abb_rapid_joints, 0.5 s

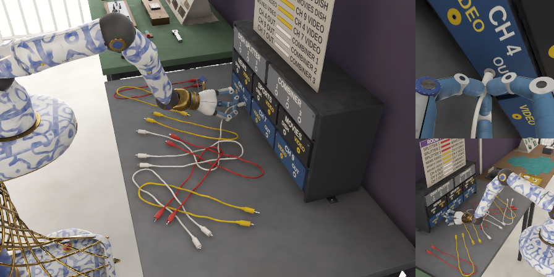R joints 12 70 23 95 3 -57 37, 758 44 868, 96 0 -28, 14 -86 48, 6, tips 0 -10 132, 10 5 133, -11 6 133. Torso joints 572. Base. Camera 318 -1067 1628, 23 76 -60, 96 -29 -1
MoveAbsJ [12.1,69.7,22.6,95.2,2.8,-56.7,37.0], vmax, fine, tool0;
g_MoveTo 5.9;
Set_thumb [0.0,-9.5,132.0];
Set_index [9.7,5.5,132.9];
Set_middle [-10.7,5.9,132.9];
Set_torso [572.4];
Set_base [0.0,0.0,0.0];

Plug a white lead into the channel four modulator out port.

MoveAbsJ [11.6,70.5,22.5,91.8,3.2,-54.3,36.6], vmax, fine, tool0;
g_MoveTo 0.0;
Set_thumb [0.0,-6.1,130.2];
Set_index [3.7,2.5,128.8];
Set_middle [-4.7,2.9,128.9];
Set_base [0.1,0.1,0.0];
